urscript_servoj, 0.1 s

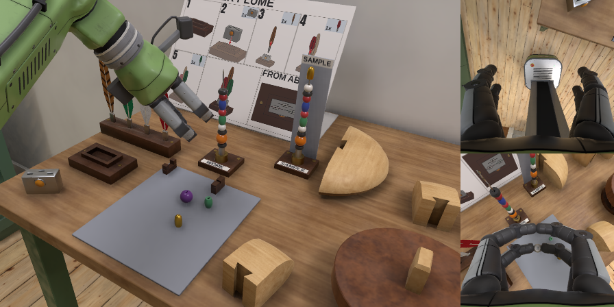R joints -6 -11 58 64 116 105 -73, 598 -269 140, 41 -47 -78, -75 -66 0, 0, tips 18 -7 130, 18 5 130, -18 13 130, -18 -13 130. L joints -22 -37 76 77 110 159 -138, 382 76 127, 0 0 -100, 0 -100 0, 126, tips 18 74 147, 18 -74 147, -18 -74 147, -18 74 147. Torso joints 789. Base. Camera 121 -459 405, 82 23 -53, 29 -96 3
servoj([-0.1132, -0.1884, 1.0124, 1.1125, 2.0253, 1.8297, -1.2712]) # right
rq_move(255) # right
set_thumb([0.018, -0.007, 0.130]) # right
set_index([0.018, 0.005, 0.130]) # right
set_middle([-0.018, 0.013, 0.130]) # right
set_ring([-0.018, -0.013, 0.130]) # right
servoj([-0.3847, -0.6394, 1.3343, 1.3428, 1.9234, 2.7775, -2.4042]) # left
rq_move(0) # left
set_thumb([0.018, 0.074, 0.147]) # left
set_index([0.018, -0.074, 0.147]) # left
set_middle([-0.018, -0.074, 0.147]) # left
set_ring([-0.018, 0.074, 0.147]) # left
set_torso([0.789])
set_base([0.000, 0.000, 0.0000])

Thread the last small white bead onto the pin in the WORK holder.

servoj([-0.0662, -0.0945, 1.0391, 1.0605, 2.1049, 1.8107, -1.4270]) # right
set_thumb([0.018, -0.005, 0.129]) # right
set_index([0.018, 0.001, 0.128]) # right
set_middle([-0.018, 0.010, 0.129]) # right
set_ring([-0.018, -0.010, 0.129]) # right
servoj([-0.3853, -0.6411, 1.3351, 1.3438, 1.9229, 2.7780, -2.4042]) # left
set_base([0.000, 0.000, -0.0003])
